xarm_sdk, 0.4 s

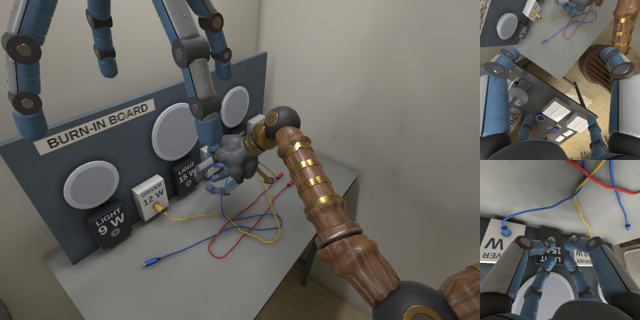R 823 63 115, 57 36 -74, 7 88 48, 34, tips 0 -27 179, 26 0 179, 0 27 179, -27 0 179. L 618 280 501, 0 0 -100, 0 -100 0, 195, tips 0 110 179, 110 0 179, 0 -110 179, -110 0 179. Camera 347 397 616, 57 -55 -60, -68 -73 2
right.set_servo_cartesian([822.6, 63.2, 115.0, 147.0, 28.5, 158.1])
right.set_gripper_position(148)
right.move_thumb(0.0, -26.8, 178.8)
right.move_index(26.5, -0.1, 179.0)
right.move_middle(-0.1, 26.9, 178.7)
right.move_ring(-26.7, -0.1, 179.0)
left.set_servo_cartesian([618.4, 279.7, 500.7, 179.9, 0.2, 0.1])
left.set_gripper_position(850)
left.move_thumb(0.0, 109.8, 178.8)
left.move_index(109.8, 0.0, 178.8)
left.move_middle(0.0, -109.9, 178.8)
left.move_ring(-109.8, 0.0, 178.8)

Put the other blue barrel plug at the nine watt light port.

right.set_servo_cartesian([799.4, 147.1, 112.4, 151.1, 25.4, 176.2])
right.set_gripper_position(149)
right.move_thumb(0.0, -27.4, 179.0)
right.move_index(26.6, 0.0, 178.9)
right.move_middle(0.0, 26.6, 179.6)
right.move_ring(-26.4, 0.2, 179.4)
left.set_servo_cartesian([618.4, 279.6, 500.7, 179.9, 0.1, 0.1])
